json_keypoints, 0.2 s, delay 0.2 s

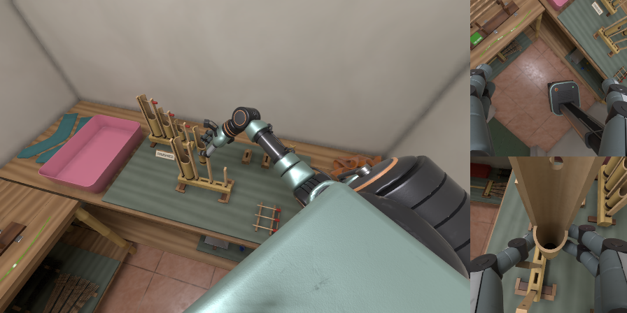R 606 -270 259, 48 50 -72, 74 -67 3, 28, tips 0 -22 145, 12 23 147, -12 23 146. L 386 398 720, 39 -19 -90, -16 -98 14, 126, tips 0 75 145, 12 -74 147, -12 -74 147. Base. Head -38 52. Camera 112 -45 877, 49 -38 -78, -61 -79 0
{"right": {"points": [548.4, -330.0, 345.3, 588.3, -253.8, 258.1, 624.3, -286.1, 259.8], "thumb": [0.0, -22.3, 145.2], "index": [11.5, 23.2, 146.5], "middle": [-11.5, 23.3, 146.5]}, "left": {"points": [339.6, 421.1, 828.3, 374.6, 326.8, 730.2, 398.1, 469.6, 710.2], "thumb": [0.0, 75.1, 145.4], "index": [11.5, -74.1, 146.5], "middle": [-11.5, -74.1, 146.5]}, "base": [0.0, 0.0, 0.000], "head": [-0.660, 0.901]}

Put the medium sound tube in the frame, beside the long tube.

{"right": {"points": [532.8, -308.6, 307.2, 577.8, -237.0, 220.4, 603.1, -259.6, 221.5], "thumb": [0.0, -17.0, 143.4], "index": [11.5, 18.7, 145.5], "middle": [-11.5, 17.7, 144.9]}, "left": {"points": [339.6, 421.2, 828.2, 374.7, 327.0, 730.1, 398.2, 469.8, 710.1]}, "base": [-0.2, -0.1, 0.000]}
